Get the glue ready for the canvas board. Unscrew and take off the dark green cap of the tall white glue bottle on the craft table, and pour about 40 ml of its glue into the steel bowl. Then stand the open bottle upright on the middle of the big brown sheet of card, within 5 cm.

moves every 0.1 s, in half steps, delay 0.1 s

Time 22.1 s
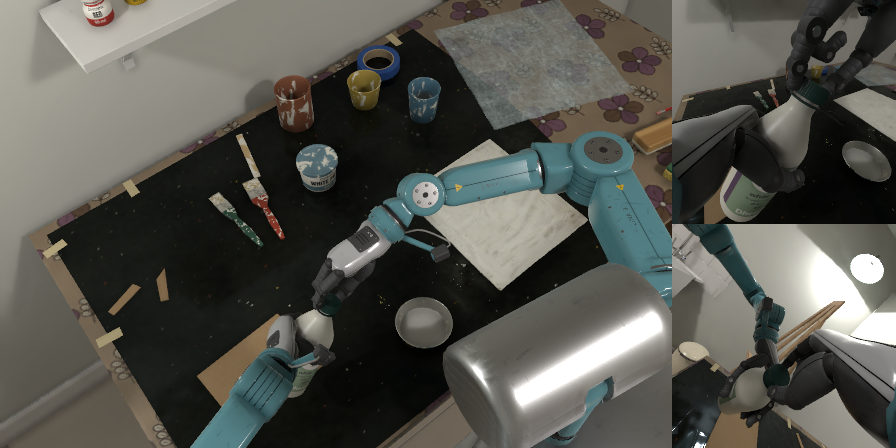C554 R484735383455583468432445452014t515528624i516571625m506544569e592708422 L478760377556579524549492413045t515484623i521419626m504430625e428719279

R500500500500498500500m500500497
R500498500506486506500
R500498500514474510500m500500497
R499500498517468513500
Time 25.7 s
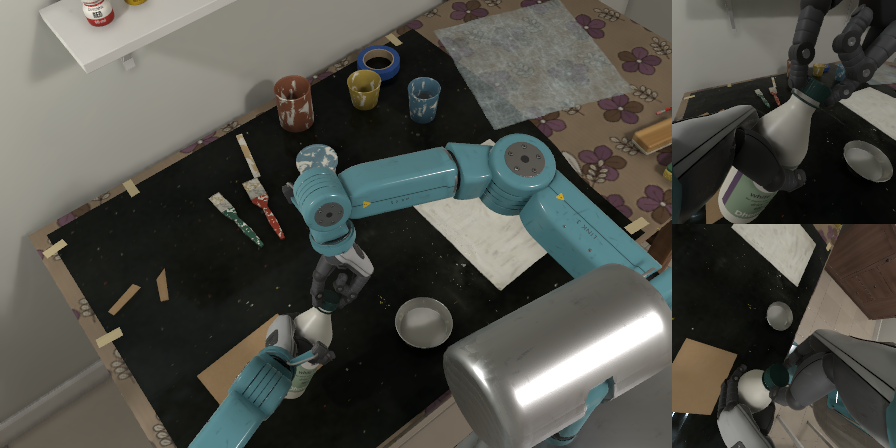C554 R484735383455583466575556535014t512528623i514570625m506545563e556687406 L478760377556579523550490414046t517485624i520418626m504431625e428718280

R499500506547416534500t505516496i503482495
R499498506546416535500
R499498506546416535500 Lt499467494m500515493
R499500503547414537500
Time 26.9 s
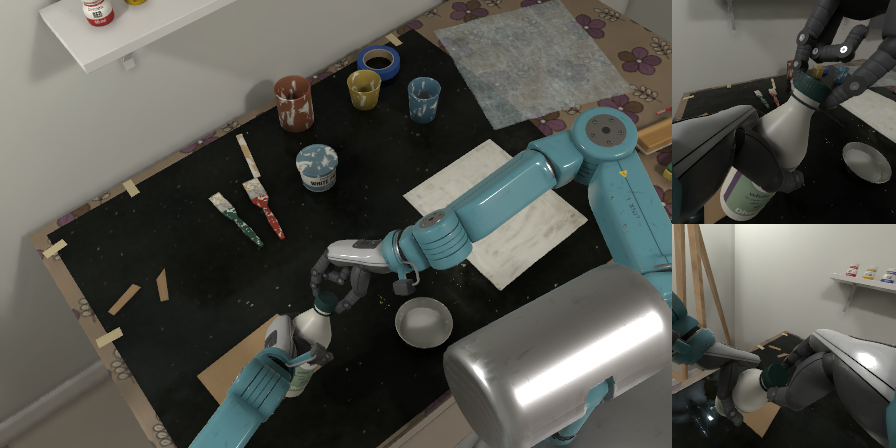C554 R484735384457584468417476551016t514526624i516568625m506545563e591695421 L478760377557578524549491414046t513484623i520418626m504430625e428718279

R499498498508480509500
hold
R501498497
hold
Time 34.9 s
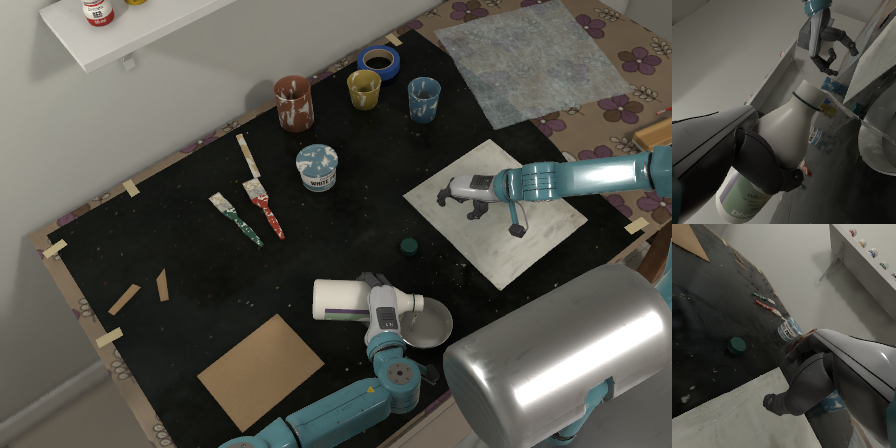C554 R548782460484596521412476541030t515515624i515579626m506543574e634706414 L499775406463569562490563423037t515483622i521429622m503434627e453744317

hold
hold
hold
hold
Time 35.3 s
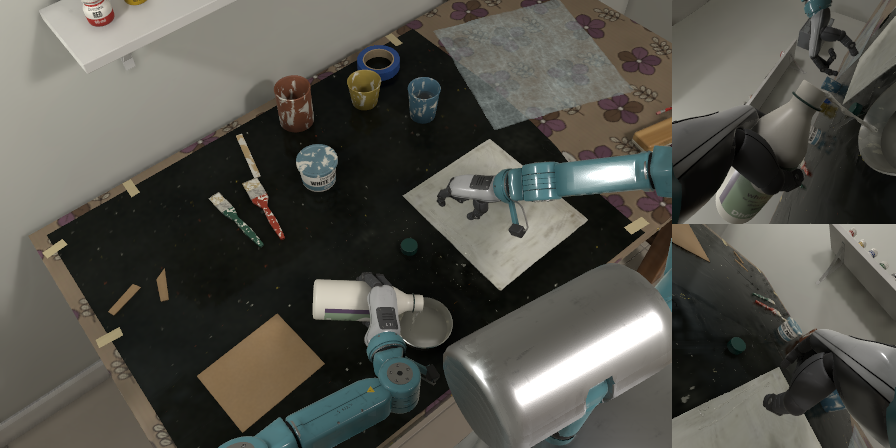C554 R547782460484596521412476541030t515515624i515579626m506543574e634706414 L499775406463569562490563423037t515483622i521429622m503434627e453744317

hold
hold
hold
hold
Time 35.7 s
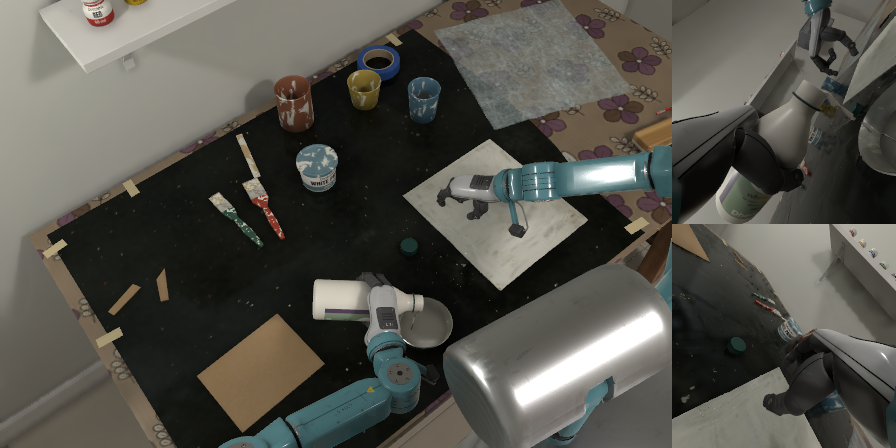C554 R547782460484596521412476541030t515515624i515579626m506543574e634706414 L499775406463569562490563423037t515483622i521429622m503434627e453744317

hold
hold
hold
hold
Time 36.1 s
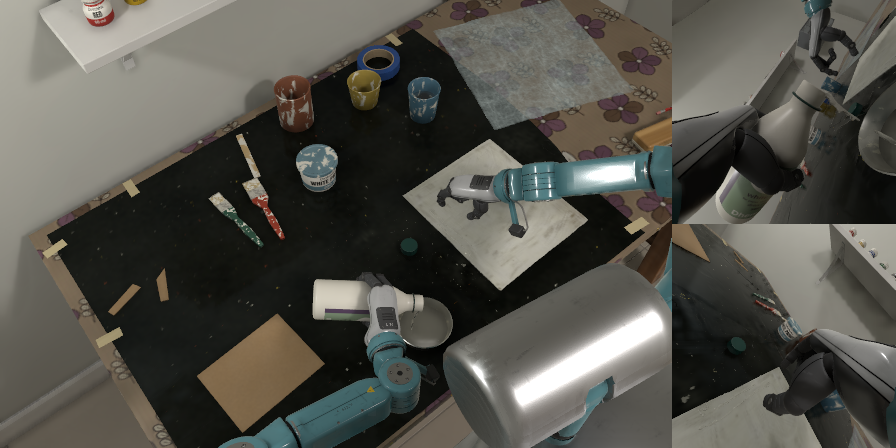C554 R547782460484596521412476541030t515515624i515579626m506543574e634706414 L499775406463569562490563423037t515483622i521429622m503434627e453744317

L502500499499500498500
L502504499498500494500
L499508498500500488500
L499516498499500479500
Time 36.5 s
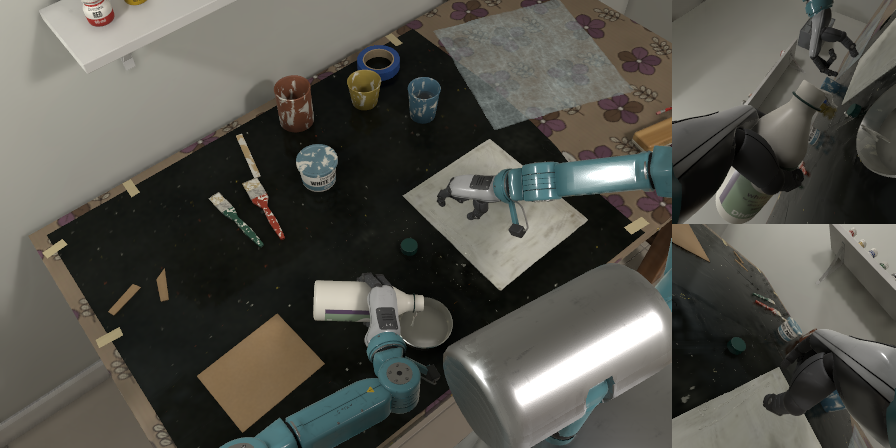C554 R548782460484596521412476541030t515515624i515579626m506543574e634706414 L499776406466571562493563423037t515483622i521429622m503434627e453745316

L499522498500500469500
L500528500499500465500
L500528500499500465500
L502524499499500468500e497512483
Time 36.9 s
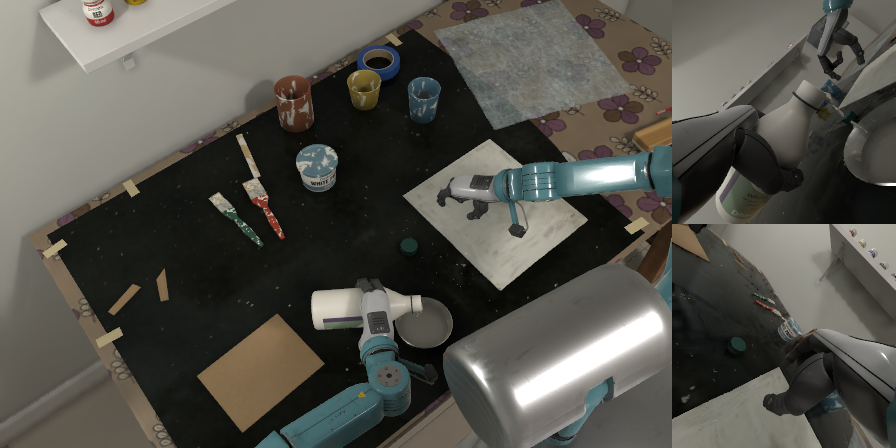C554 R548782460484596521412476541030t515515624i515579626m506543574e634706414 L500782406484577561508563423037t515483622i521429622m503434627e452749311

L504520500501500471500e498510485
L506514498500500474500e499510487
L504508500499500477500e500508488
L504502500501500478500e498504489
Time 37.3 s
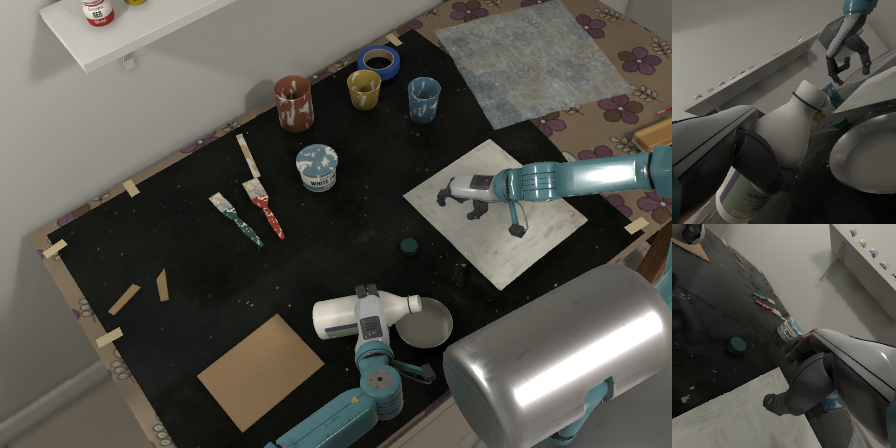C554 R548782460484596521412476541030t515515624i515579626m506543574e634706414 L501785406500579561520560423037t515483622i521429622m503434627e452751308

L504496500501500478500
L506488498499500479500
L506486498499500479500
L507484500501500478500
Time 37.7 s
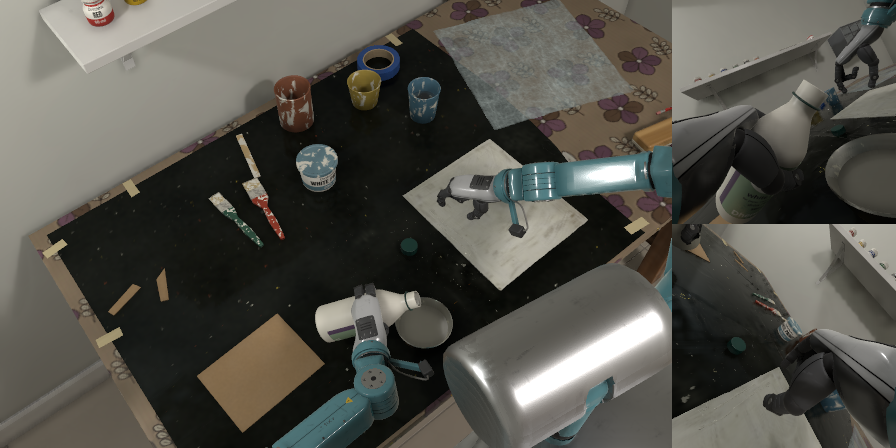C554 R548782460484596521412476541030t515515624i515579626m506543574e634706414 L503783405514578561531555423037t515483622i521429622m503434627e452752306

L504484500501500478500
L503484501501500478500
L498484501499500477500
L486482500500500474500
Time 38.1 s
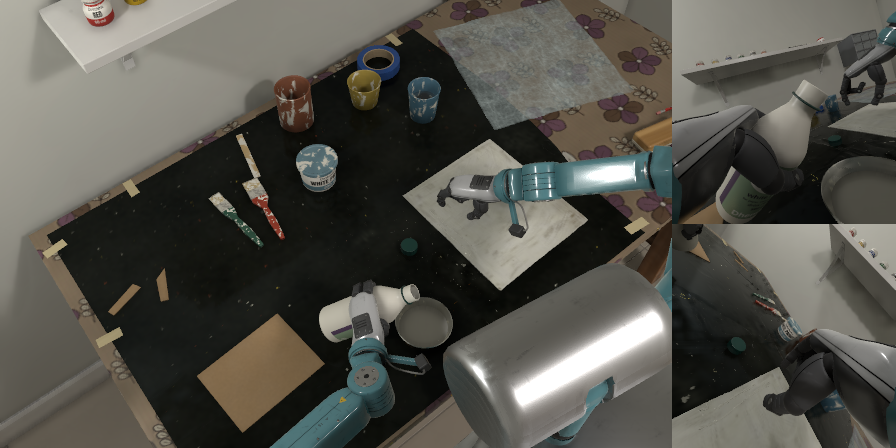C554 R548782460484596521412476541030t515515624i515579626m506543574e634706414 L504780406526574562539550423037t515483622i521429622m503434627e451752304

L465482501501498471500
L442482499501496468500e469484465
L427480497501496464500e464480459
L417478493501496461500e466482450
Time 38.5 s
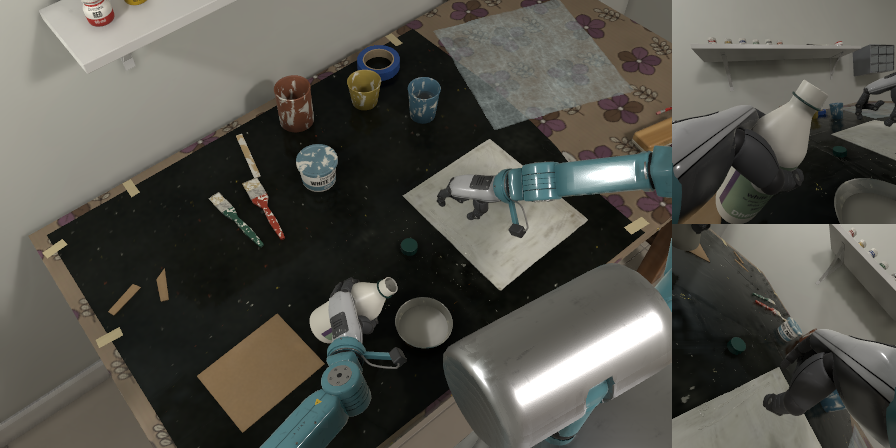C554 R547782460484596521412476541030t515515624i515579626m506543574e634706414 L494776406541566563552540424037t515483622i521429622m503434627e445750297

L414482488503496463500e471484447
L414486481503496463500e475484445
L416486475503496463500
L414488469501496461500
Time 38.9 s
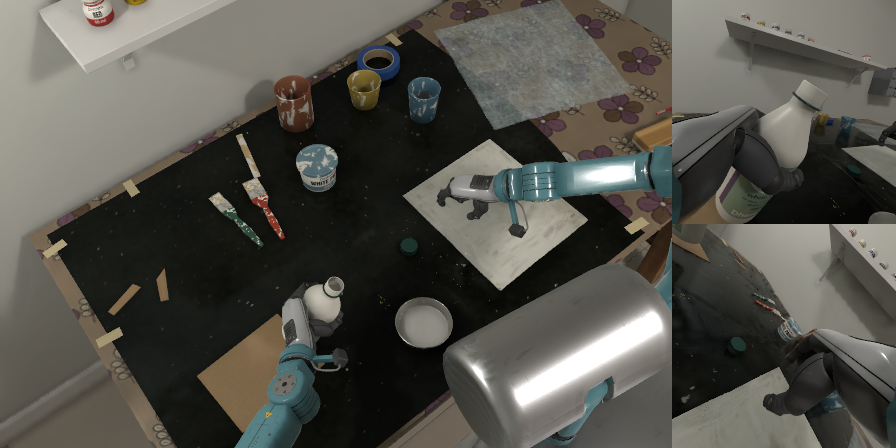C554 R547782460484596521412476541030t515515624i515579626m506543574e634706414 L476772402556551565563525426037t514483622i521429622m503434627e440747285

L415490464500494462500
L418494457501494464500
L426502457503496467500
L443518465501498476500
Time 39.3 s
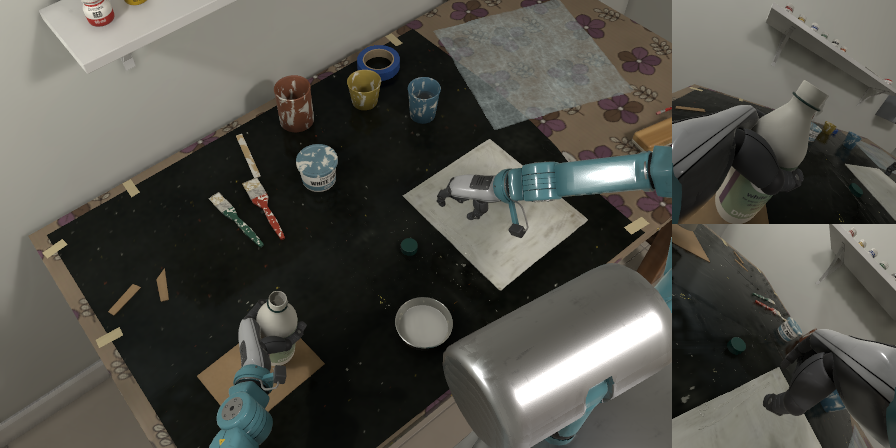C554 R548782460484596521412476541030t515515624i515579626m506543574e634706414 L458771392566531568570506429037t514483622i521429622m503434627e438744273

L464530478499498484500
L484534489500498493500
L495532496
L500522500500500500500
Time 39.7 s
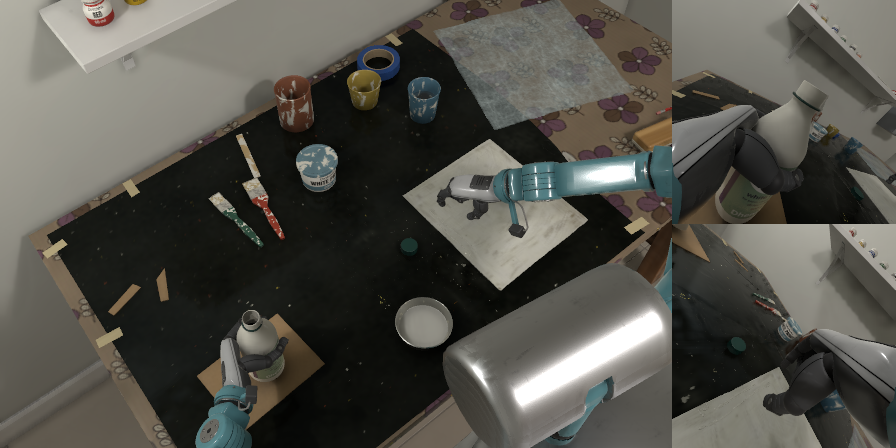C554 R547782460484596521412476541030t515515624i515579626m506543574e634706414 L454778390567528569571502429036t514483622i521429622m503434627e440748271

L501512502
hold
hold
hold
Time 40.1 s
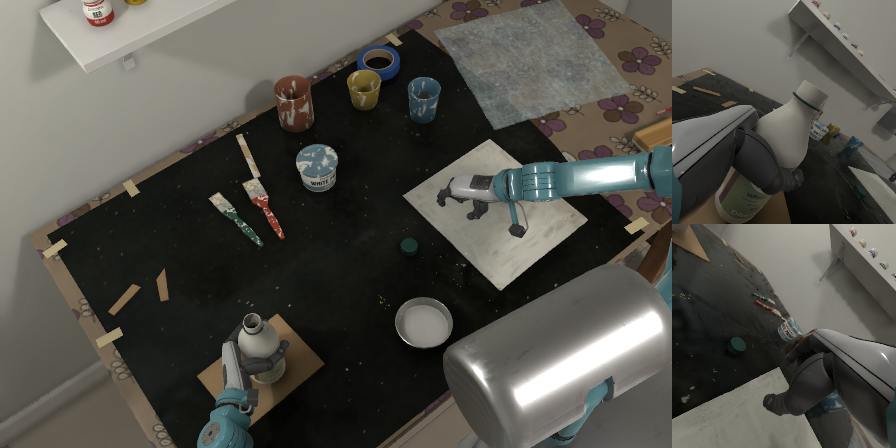C554 R548782460484596521412476541030t515515624i515579626m506543574e634706414 L455779390568527568571502429036t514483622i521429622m503434627e441749271

hold
hold
hold
hold
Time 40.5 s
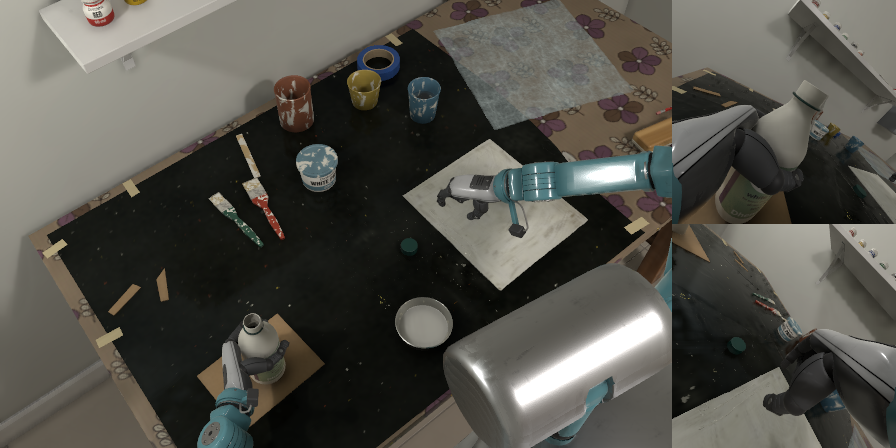C554 R548782460484596521412476541030t515515624i515579626m506543574e634706414 L455779390568528568571502429036t514483622i521429622m503434627e440749271

hold
hold
hold
hold
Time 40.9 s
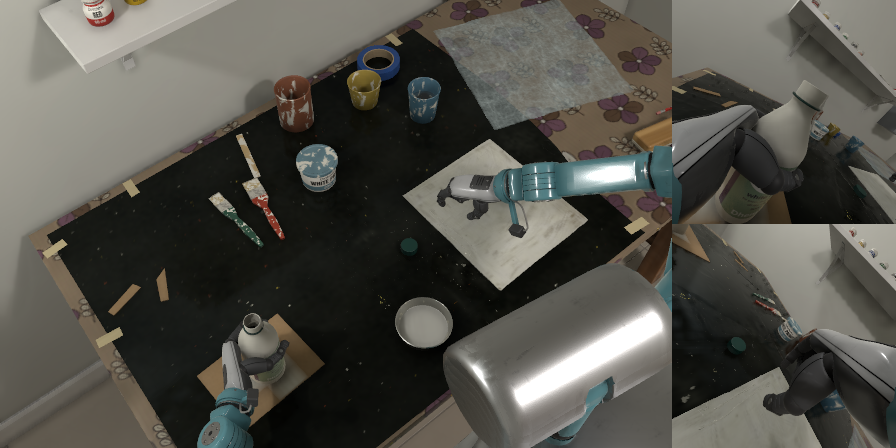C554 R548782460484596521412476541030t515515624i515579626m506543574e634706414 L455779390567528568571502429036t514483622i521429622m503434627e440749271

hold
hold
hold
hold
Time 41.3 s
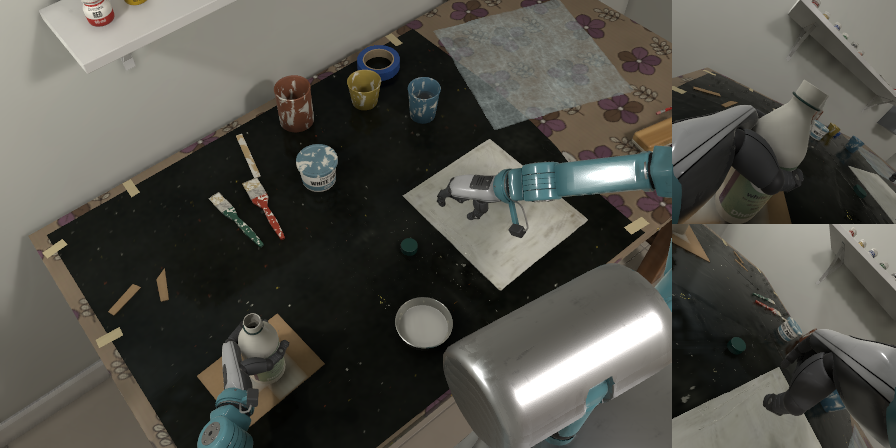C554 R548782460484596521412476541030t515515624i515579626m506543574e634706414 L455779390567528568571502429036t514483622i521429622m503434627e440749271

hold
hold
hold
hold
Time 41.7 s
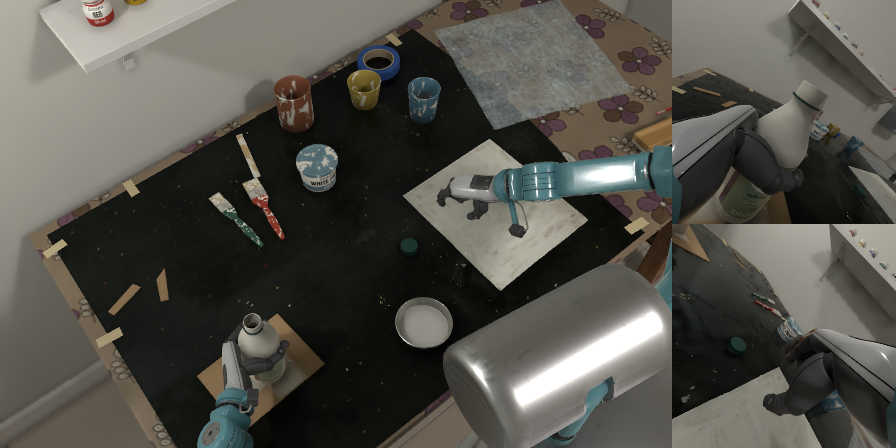C554 R548782460484596521412476541030t515515624i515579626m506543574e634706414 L455779390567528568571502429036t514483622i521429622m503434627e440749271

hold
hold
hold
hold
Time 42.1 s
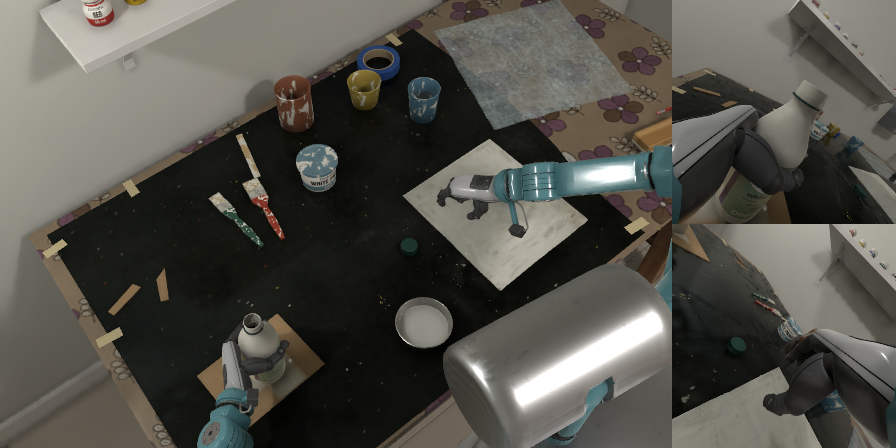C554 R548782460484596521412476541030t515515624i515579626m506543574e634706414 L455779390567528568571502429036t514483622i521429622m503434627e440749271

hold
hold
hold
hold
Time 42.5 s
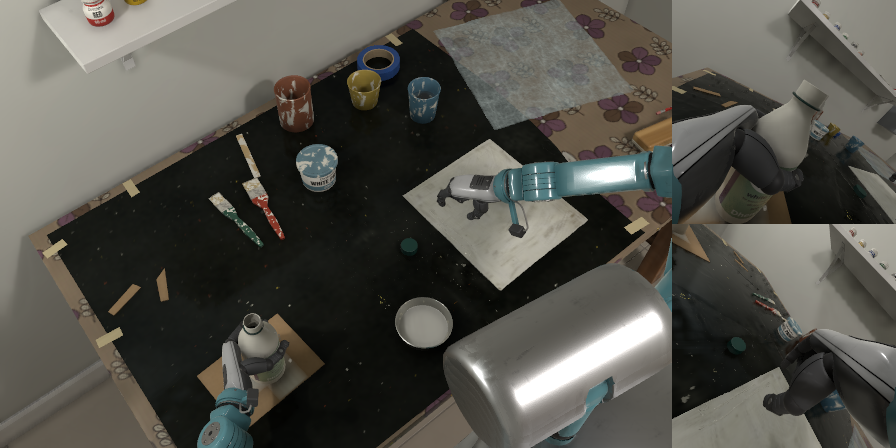C554 R548782460484596521412476541030t515515624i515579626m506543574e634706414 L455779390567528568571502429036t514483622i521429622m503434627e440749271

hold
hold
hold
hold
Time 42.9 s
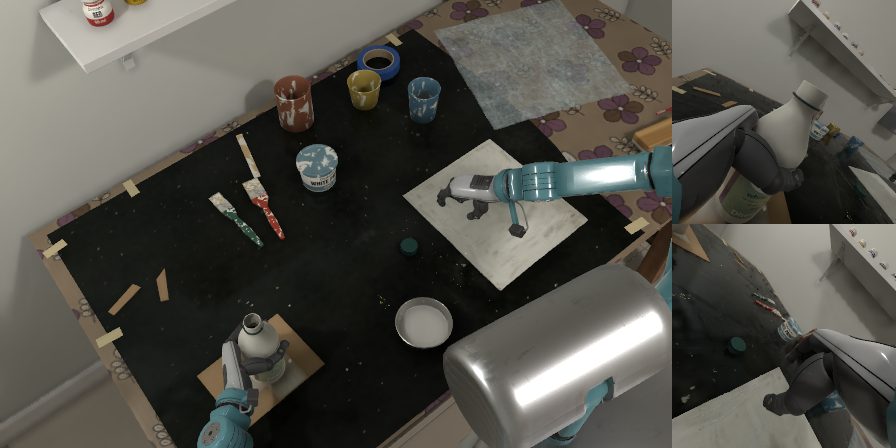C554 R548782460484596521412476541030t515515624i515579626m506543574e634706414 L455779390567528568571502429036t514483622i521429622m503434627e440749271

hold
Lt505457486m502522491
L499502498t502478496i500509499m501512496
Lt500501500i500499500m500501500
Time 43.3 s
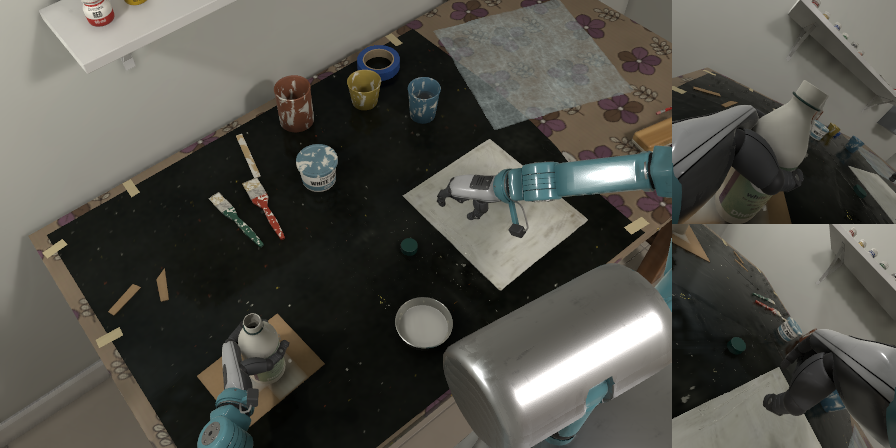C554 R548782460484596521412476541030t515515624i515579626m506543574e634706414 L455779390568528568571502429038t514485622i521429622m503434627e441749271

Lm500499500
Lt500501500i500499500m500498500
Li500499500m500499499
Lt500501500i500499500m500498499
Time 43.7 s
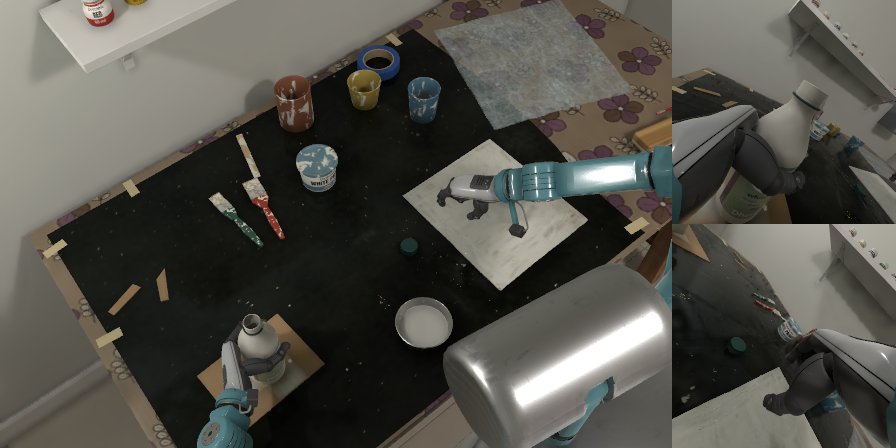C554 R548782460484596521412476541030t515515624i515579626m506543574e634706414 L454779390567528568571502429044t515487622i521425622m503431627e440749271

Lt500507501i500490502m500488498
Lt500515501i500482502m501478497
Lt500521500i500477501m501475498
Lt501520499i500475498m501478499
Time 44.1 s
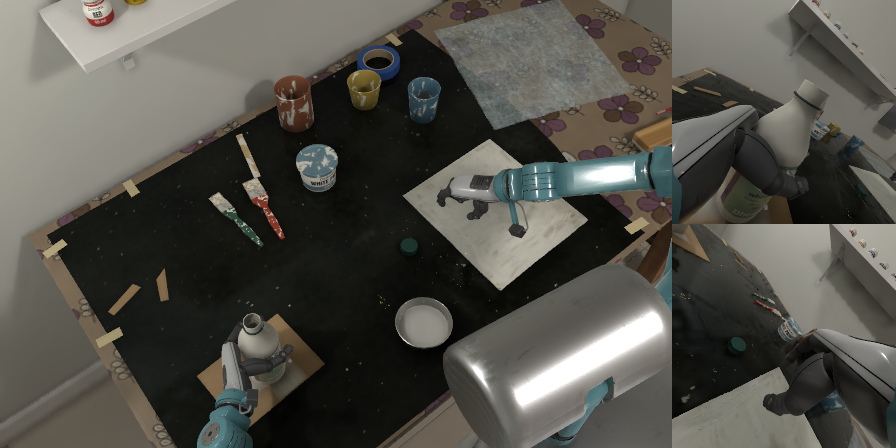C554 R548782460484596521412476541030t515515624i515579626m506543574e634706414 L454779390567528568571502429085t515505623i521403625m504408625e440749271

Li500478495m501483500
Lt500505500i500488496m500489501
Li500499500m500494500
Li500506503m500498500
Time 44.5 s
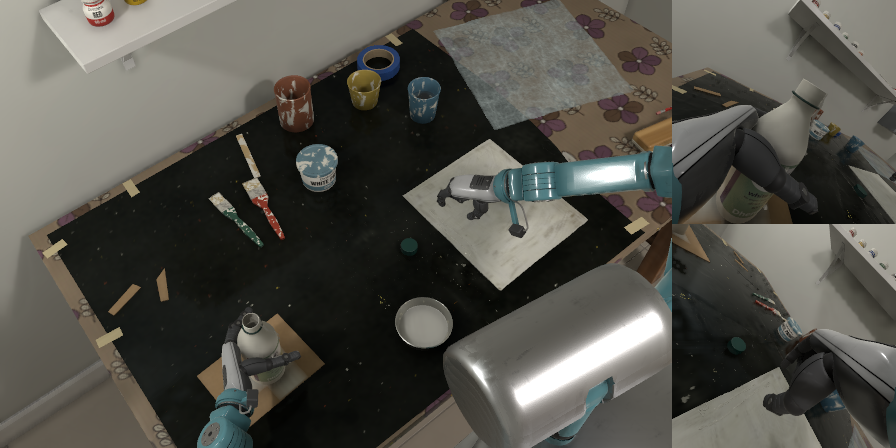C554 R548782460484596521412476541030t515515624i515579626m506543574e634706414 L455779390567528568571502429096t515513623i521387621m504394625e441749271

Lt500499500
Li500505502
Li500503501
hold
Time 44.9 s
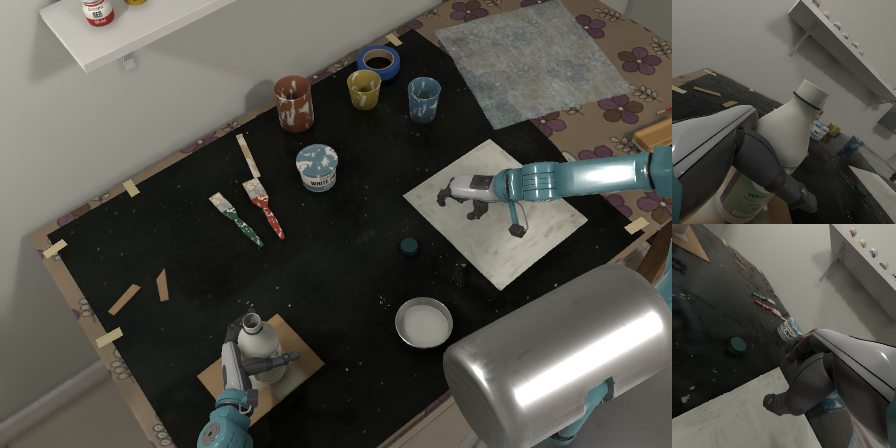C554 R548782460484596521412476541030t515515624i515579626m506543574e634706414 L454779390567528568571502429096t515512623i521394624m504394625e441749271

hold
hold
hold
Li501501500
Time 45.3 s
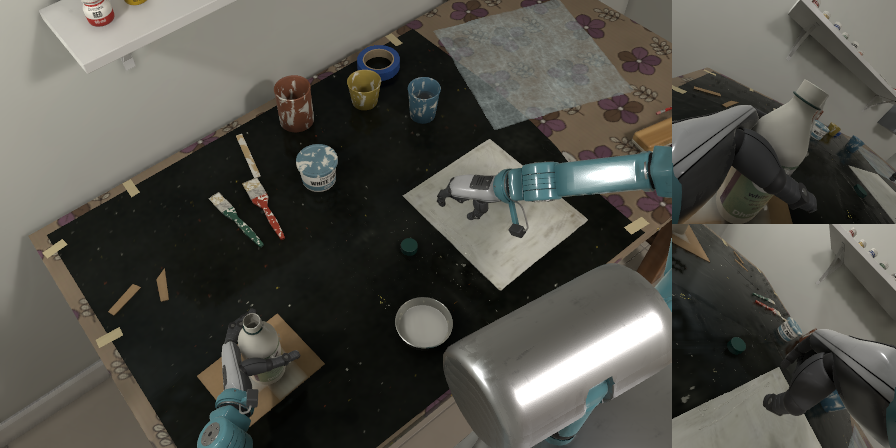C554 R548782460484596521412476541030t515515624i515579626m506543574e634706414 L454779390567528568571502429096t515512623i521395624m504394625e440749271

hold
hold
hold
hold
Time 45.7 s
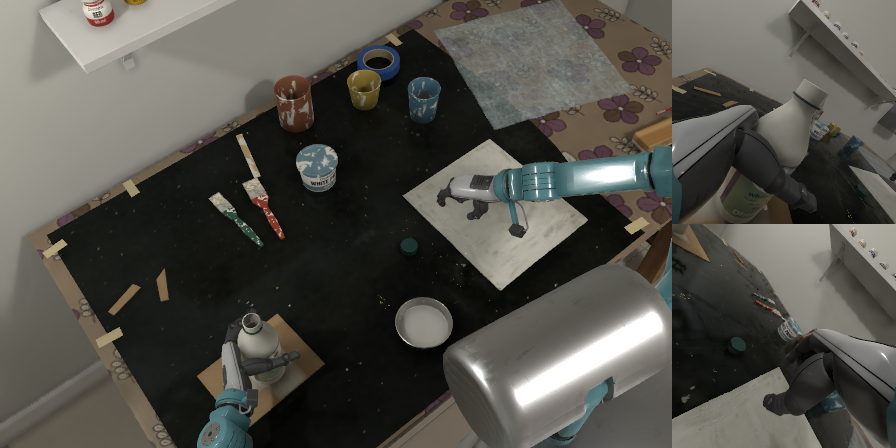C554 R548782460484596521412476541030t515515624i515579626m506543574e634706414 L454779390567528568571502429096t515512623i522396624m504394625e441749271

Li499502500
Li499504501
Li499505501
Li500505502
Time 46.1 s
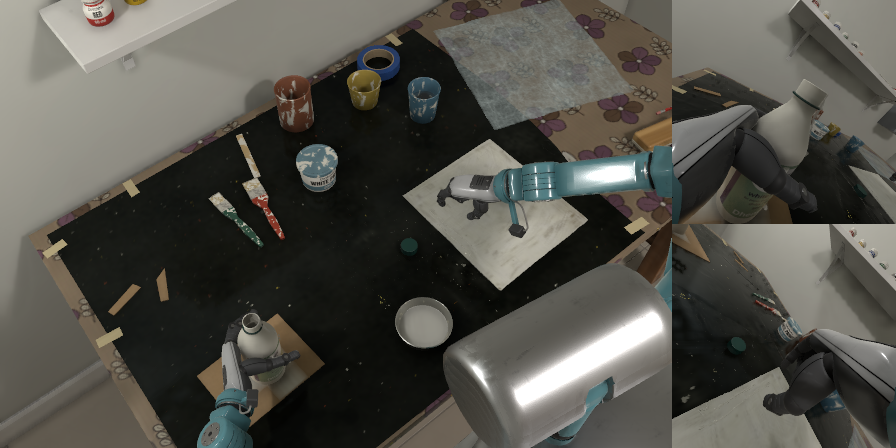C554 R548782460484596521412476541030t515515624i515579626m506543574e634706414 L454779390567528568571502429096t515512623i521399625m504394625e441749271

Li500505502
Li500505501
hold
hold
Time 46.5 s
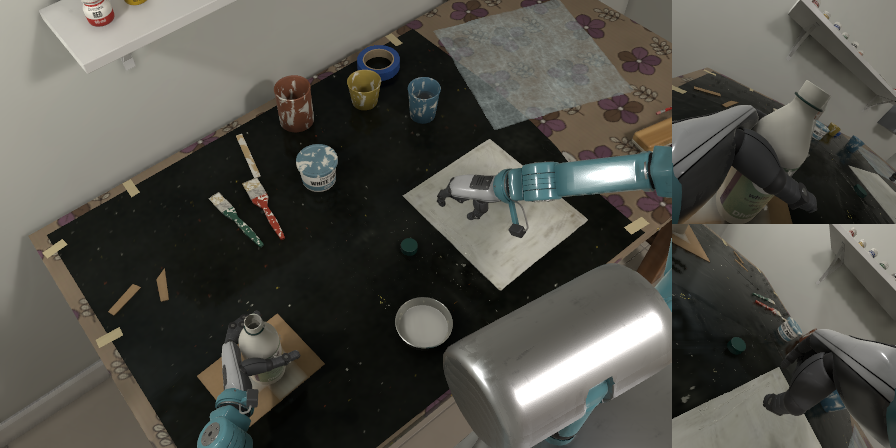C554 R548782460484596521412476541030t515515624i515579626m506543574e634706414 L455779390568528568571502429096t515512623i521405626m504394625e440749271

Li500501500
Li500502501
hold
hold
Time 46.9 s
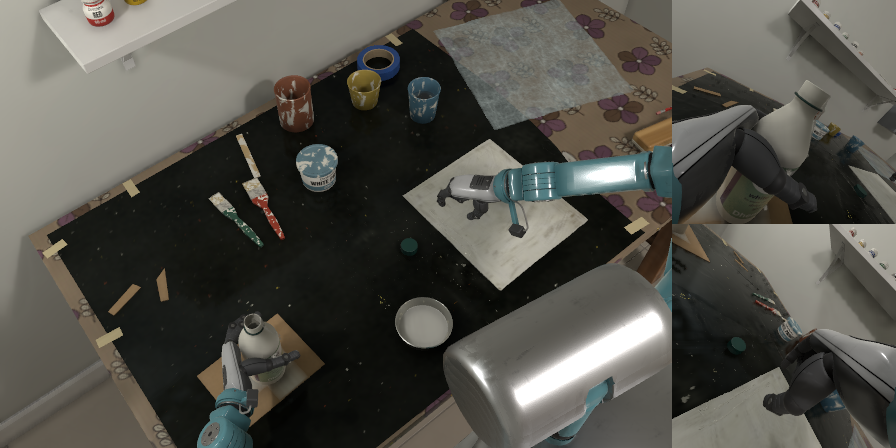C554 R548782460484596521412476541030t515515624i515579626m506543574e634706414 L454779390567528568571502429096t515512623i521406627m504394625e441749271

Li499500500
hold
Li500498499
hold
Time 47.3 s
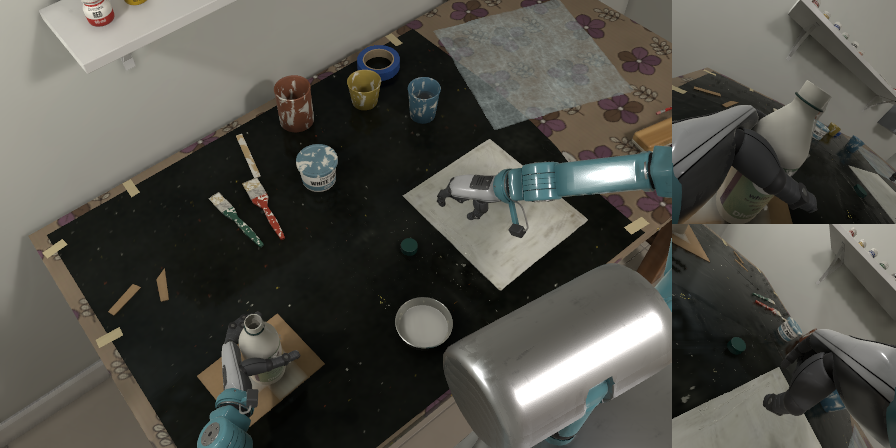C554 R548782460484596521412476541030t515515624i515579626m506543574e634706414 L454779390567528568571502429096t515512623i520406627m504394625e440749271

hold
hold
Li500501501
hold
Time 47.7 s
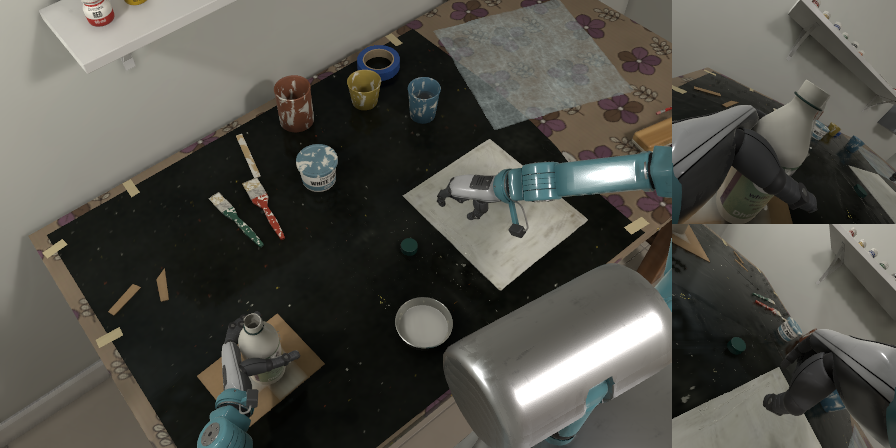C554 R548782460484596521412476541030t515515624i515579626m506543574e634706414 L454779390567528568571502429096t515512623i521404626m504394625e441749271

hold
Li500500499
Li500499499
hold
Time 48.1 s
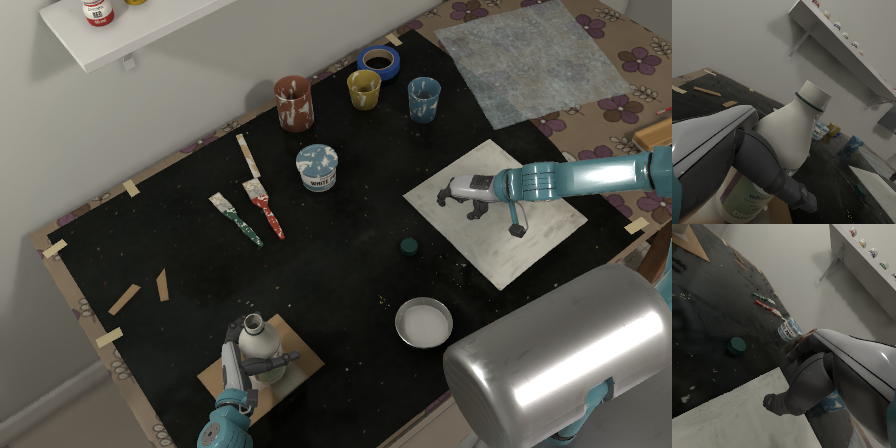C554 R548782460484596521412476541030t515515624i515579626m506543574e634706414 L454779390567528568571502429096t515512623i521405626m504394625e441749271

L499498498
L494496494
L484494486
L476490477i500501500
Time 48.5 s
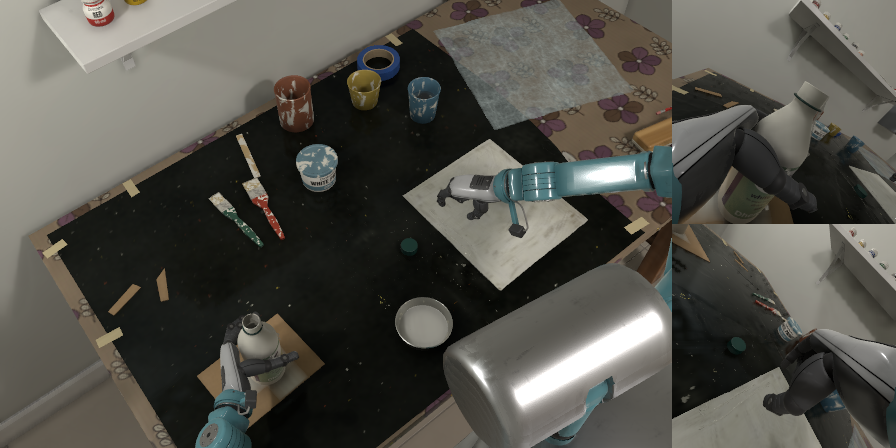C554 R548782460484596521412476541030t515515624i515579626m506543574e634706414 L453778389567528568571502429096t515512623i521404626m504394625e440748270

L463484464i500494499
L453480452i500491498
L443472444i500491498
L437462438
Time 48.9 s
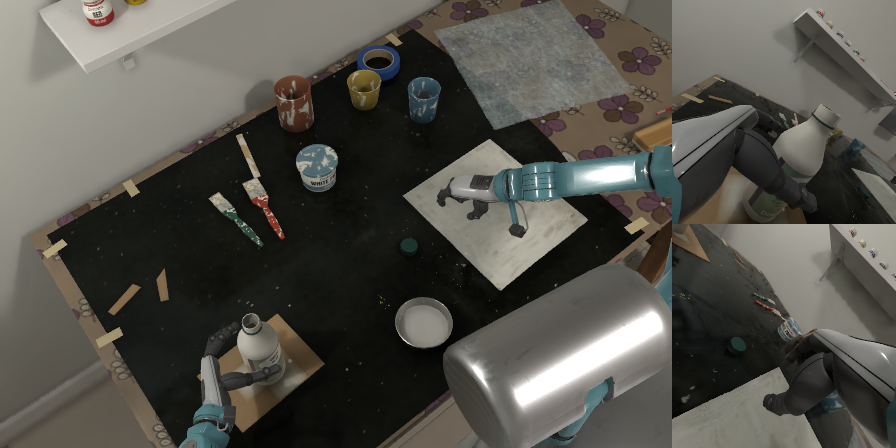C554 R548782460484596521412476541030t515515624i515579626m506543574e634706414 L443774379567528569571502430096t515512623i521396624m504394625e437740262

L439450437e486444448
L445442443e491444452
L457448454
L471460469
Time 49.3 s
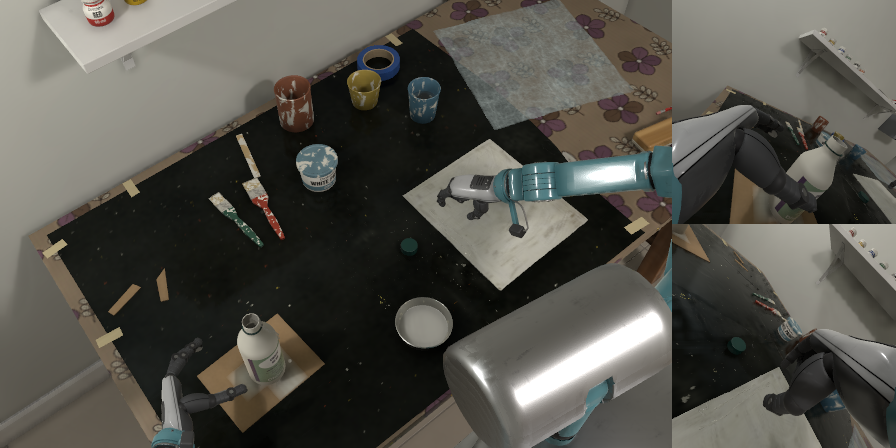C554 R548782460484596521412476541030t515515624i515579626m506543574e634706414 L431762366567528569571502430096t515512623i521395624m504394625e434729252

L485478484
hold
hold
hold
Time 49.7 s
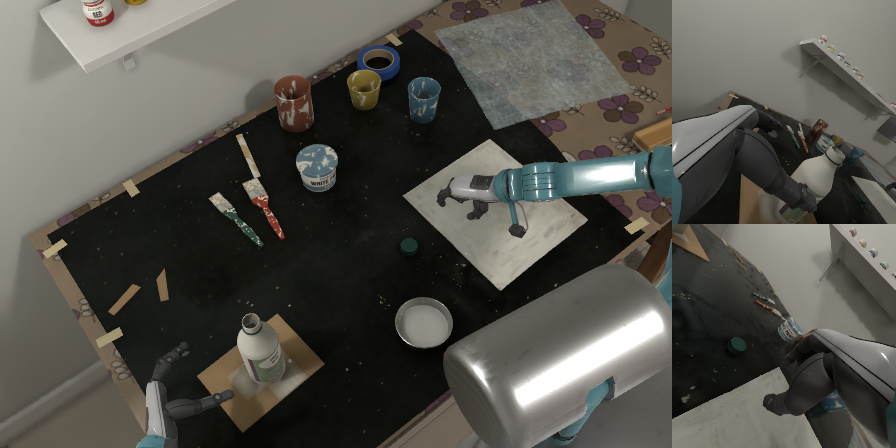C554 R547782460484596521412476541030t515515624i515579626m506543574e634706414 L430760365567528568571502429096t515512623i521395624m504394625e434726250

hold
hold
hold
hold
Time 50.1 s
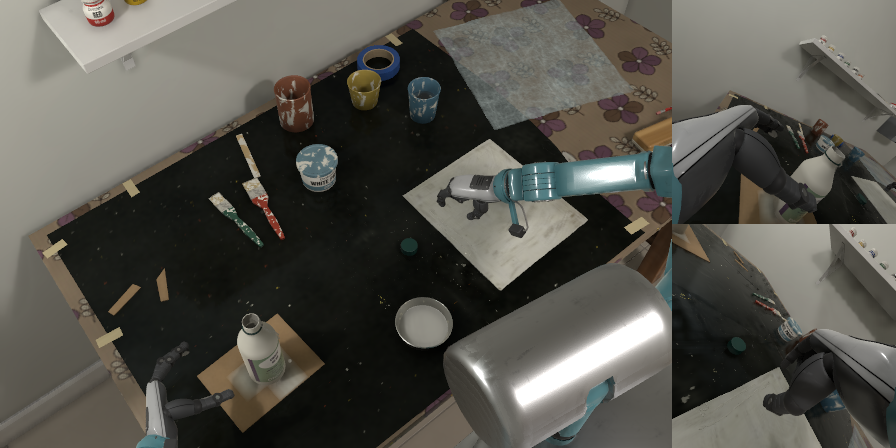C554 R547782460484596521412476541030t515515624i515579626m506543574e634706414 L430760365567528568571502429096t515512623i521395624m504394625e434726250

hold
hold
hold
hold
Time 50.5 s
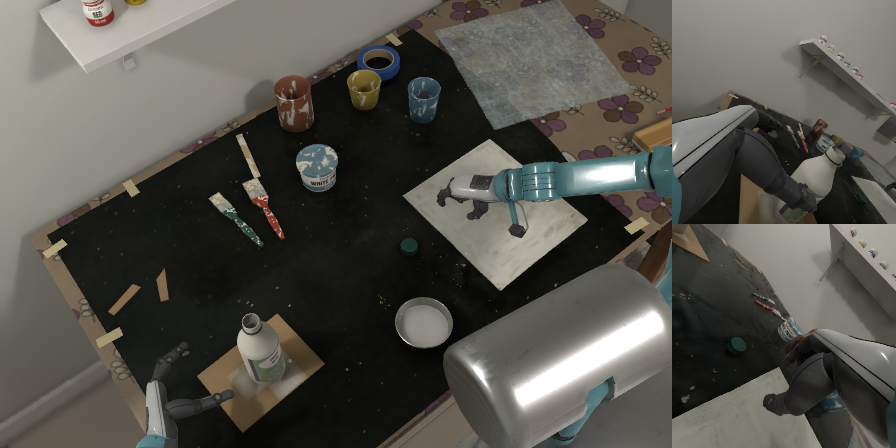C554 R548782460484596521412476541030t515515624i515579626m506543574e634706414 L430760365567528568571502429096t515512623i521395624m504394625e434726250

hold
hold
hold
hold
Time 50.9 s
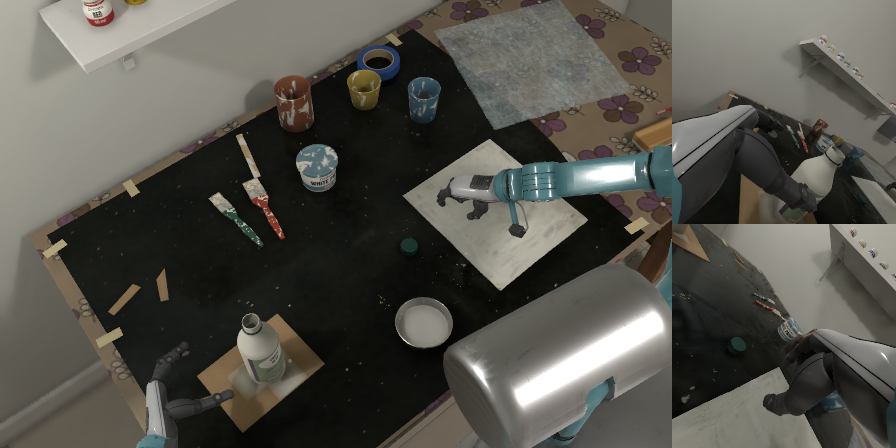C554 R548782460484596521412476541030t515515624i515579626m506543574e634706414 L430760365567528568571502429096t515512623i521395624m504394625e434726250

done
